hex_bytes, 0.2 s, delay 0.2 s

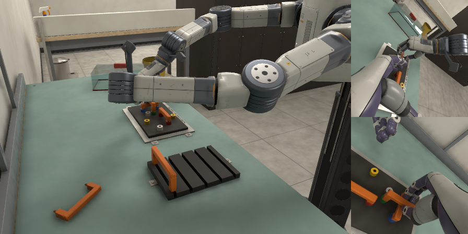R -103 403 978, -4 100 -2, -91 -4 -42, 10, tips 16 34 123, 24 59 126, 6 59 125, -10 43 56, -22 42 51. L -45 299 816, 76 27 59, 65 -29 -70, 96, tips 15 20 119, 21 -114 120, 4 -114 121, -12 -115 117, -28 -111 97. Base. Camera 470, 0 44 90, 100 1 0

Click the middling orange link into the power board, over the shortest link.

7FB80A70F8008008008AB7FD75380180489D7FE8008A47FE8057FA82D8057EC83C800800800800800800000800800800800800800800800800800800800800800800800800800
